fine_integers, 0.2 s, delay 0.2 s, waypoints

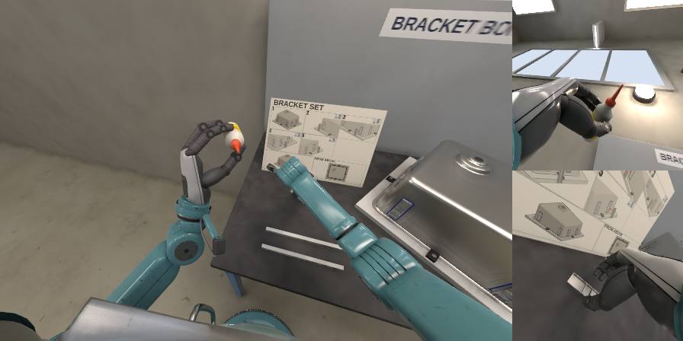R 565 -87 819, 0 0 -100, 74 -67 0, 46, tips 15 16 125, 21 77 125, 4 77 126. L 401 105 1171, 77 -59 26, -12 -52 -85, 30, tips 16 -23 124, 21 -67 125, 4 -68 126. Base. Head 10 48. Camera 137 14 1387, 66 11 -74, 17 -99 0
56514,-8685,81940,-28703,-12750,-13,4595,1503,1631,12463,2145,7743,12518,398,7709,12564,40099,10548,117076,-11310,13215,-22150,2997,1551,-2254,12448,2122,-6690,12549,408,-6813,12552,0,0,0,1726,8381

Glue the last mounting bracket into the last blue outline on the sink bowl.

56676,-8453,81140,-28699,-12748,-8,3542,1503,2223,12413,2143,7300,12519,398,7371,12514,40141,10602,117176,-11307,13210,-22153,1617,1544,-3151,12307,2102,-6183,12436,417,-6495,12458,-15,-21,-1,1555,8394
